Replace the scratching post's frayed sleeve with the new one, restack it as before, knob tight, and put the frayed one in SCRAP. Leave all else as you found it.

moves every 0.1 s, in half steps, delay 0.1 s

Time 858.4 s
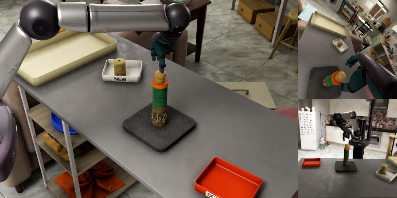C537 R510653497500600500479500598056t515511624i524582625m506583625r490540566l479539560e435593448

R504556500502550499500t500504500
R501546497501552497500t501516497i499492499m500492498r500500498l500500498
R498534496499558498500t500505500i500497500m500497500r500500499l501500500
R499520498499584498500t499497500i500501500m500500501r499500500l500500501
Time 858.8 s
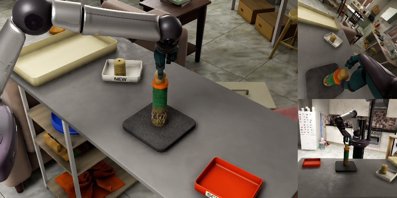C537 R511661498500600500504500600038t516522623i523576625m506576624r490540565l479539559e432589448

R497510499500612500500t499492501m500503501r500500501l500500501
R497504499500630500500i500502500
R498498496499636498500t500498500e397460567
R498498496499634498500
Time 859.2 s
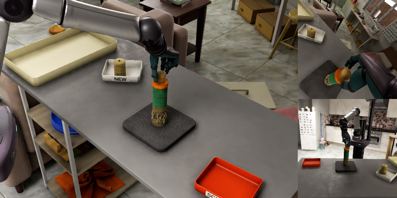C537 R511663498499600499557501582047t515516624i523578625m506578625r490540566l478539560e421582451

R501496497501630497500
R501494497500630496500
R502494499498632496500e420556663
R500492500498638496500
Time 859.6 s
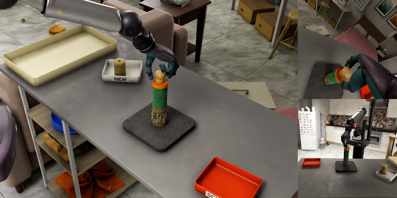C537 R511664497498600500596502527047t515515624i523578625m506578625r490540566l479539560e407580465

R500488500497646495500
R500486500496652496500
R498488501496656496500
R498492501495654498500
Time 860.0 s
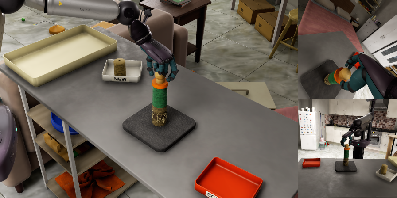C537 R512663497498600502589502454047t515515624i523578625m506578625r490540566l479539560e400594490

R496496500495624498500
R495500498496584500500
hold
R495498498498520501500
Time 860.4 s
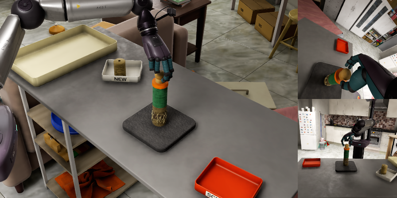C537 R512663498500600501545500411048t515515624i523578625m506578625r490540566l479539560e409611501

R496498497
hold
hold
hold
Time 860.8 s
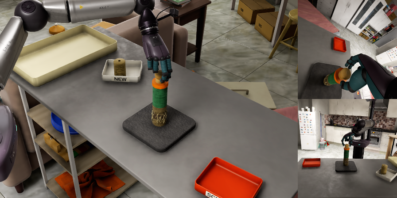C537 R511663498500600500540500409048t515515624i523578625m506578625r490540566l479539560e411613501

R499500498500498500500t500505500i500496500m500495500
R499500498500494500500t500512500i500488500m500488500
R499498498500492500500t500512500m500488500
R498498496500488500500t500507500i500489500
R498498496500478500500t501508498i500499499m500497498r500500499l500500499e477490503
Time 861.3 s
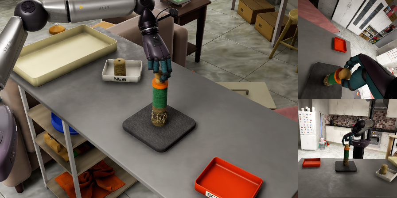C537 R512663498500600500542500409033t515522625i524570626m506570626r490540566l479539560e411613501

R496500497500464500500t502523493i499493497m500492495r500500497l501500497
R497498499500454500500t503536486i498487495m500486493
R498498496500450500500i498485495r500500497l501501497
R498496496502448499500t502535487i498482495m499482493r500500497l501500497
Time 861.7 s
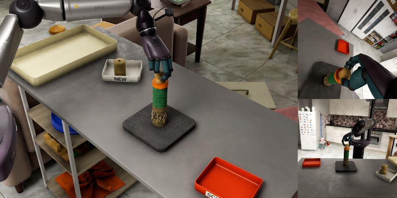C537 R511663498500600500555500417030t516524624i524570625m506569625r490540564l479539557e407610501

R498498496502450499500l500500498
R498498496499462498500r500500497l500500498
Rt502535486r500500497l500500498
hold
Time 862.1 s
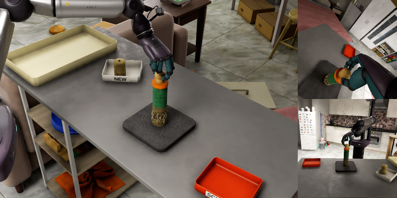C537 R511663498500600500575501434030t516524624i524569625m505569625r491540560l479539554e401604498

Rr499501498l500501498
hold
hold
R500498496503454501500t500530490i498485496m501485495r500501499l500501499
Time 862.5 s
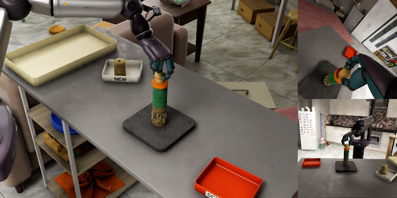C537 R511663498500600500578500437029t516524624i524569625m505569625r490541557l479540552e401603498

R500498496503408501500t499527491i498487496m501487495
R498500496503372501500t499525492i498489497m501488496r500501499l500501499
R498500496502358499500t500522494i498490498m500489497r500501499
R496500497501360497500t500521494i498491498m500490497e545402335
